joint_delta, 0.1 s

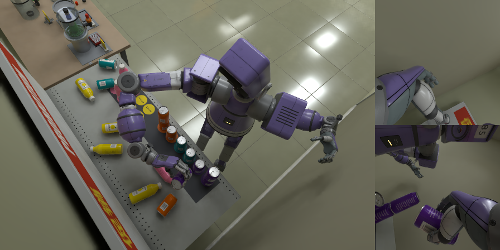R joints 102 65 -110 105 6 50 40, 403 -95 234, 31 76 -58, -40 65 64, 52, tips 16 13 124, 21 79 125, 4 79 125, -13 79 121. L joints -23 -4 103 119 141 -87 36, 44 406 305, 66 -70 27, -72 -69 -3, 77, tips 15 -1 125, 21 -93 125, 4 -92 125, -13 -93 121. Torso joints 530. Base. Camera 614 -44 1214, -41 -12 -90, -42 90 7

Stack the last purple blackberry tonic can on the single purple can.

R483479515470486580452485t500531493i499482497m500491498r500497500 L500500500500500500500499t500499500i500500500m500501500r500501500
